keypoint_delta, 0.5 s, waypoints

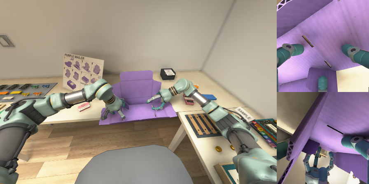R 84 468 437, -82 57 -6, 7 0 -100, 73, tips 0 -46 147, 38 22 147, -38 22 146. L -118 482 372, 18 96 22, -97 21 -9, 75, tips 0 45 146, 39 -23 147, -40 -23 147. Base. Head -7 40. Camera 513, 0 65 76, 100 0 0

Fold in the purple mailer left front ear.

R501510499499500519503501481t500508499i537506496m498501500 L402491499523505454512498459t500499501i500500500m501501499 B500500500
